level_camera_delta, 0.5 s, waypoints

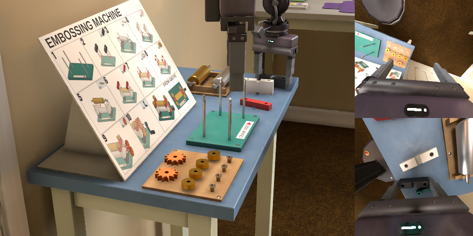R 251 455 1345, 0 100 0, -81 0 58, 79. L 82 241 755, 0 100 0, -6 0 -100, 110. Base. Camera 484, -1 39 92, 100 2 0

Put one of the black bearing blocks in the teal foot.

R476438458500494500495 L501500500500500500500
